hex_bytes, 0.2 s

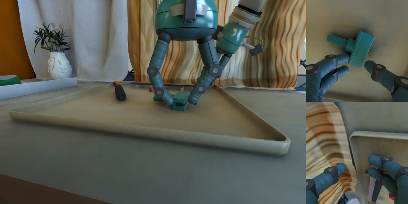R 161 37 420, -28 83 48, -30 40 -87, 36, tips 0 -27 146, 12 26 147, -12 26 147. L 48 52 220, 0 100 0, 100 0 -8, 25, tips 0 21 146, 12 -21 147, -12 -21 147. Base. Head 0 16. Camera 84, 0 28 96, 100 0 0

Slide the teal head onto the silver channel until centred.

81981883A800800800B6C8008008008008008008008008007FF800868800800800E298008327F58007C57F58007C57F5800800800800800
